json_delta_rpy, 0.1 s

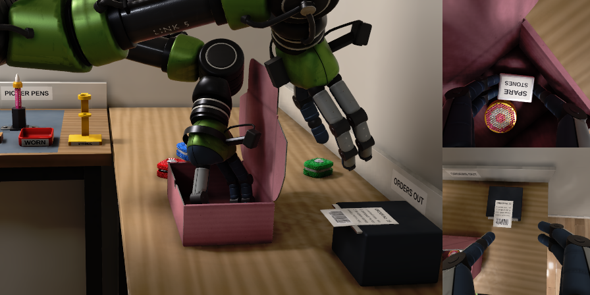R 569 -246 196, 44 7 -89, 14 -99 -1, 71, tips 0 -45 146, 12 44 147, -12 44 147. L 478 -45 22, 22 -21 -95, -70 -71 0, 52, tips 0 35 145, 12 -35 146, -12 -35 146. Base. Camera 275 -1004 410, 19 94 -27, 98 -18 4

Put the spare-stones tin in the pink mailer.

{"left": {"grip": 0.43, "index": {"index_x": 0.0, "index_y": -3.0, "index_z": 0.0}, "middle": {"middle_x": 0.0, "middle_y": -3.0, "middle_z": 0.0}}}
